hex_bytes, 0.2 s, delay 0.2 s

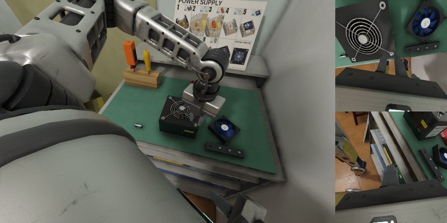R 142 477 53, -43 63 65, 45 -47 76, 0. L 101 377 269, 0 100 0, 79 0 -61, 21. Base. Head 44 51. Camera 506, 0 78 63, 100 0 0

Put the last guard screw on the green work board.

800800800800800800FFC80180F8547EA810803D00800800800800800
